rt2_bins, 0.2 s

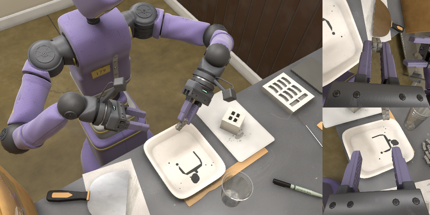R 394 -29 193, 42 79 -45, 91 -33 26, 41. L 445 68 192, 35 -76 -54, -40 -65 65, 12. Camera 779 -209 835, -50 31 -81, 53 85 0

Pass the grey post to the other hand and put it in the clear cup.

0 128 129 128 128 128 128 101 128 129 128 128 128 128 221
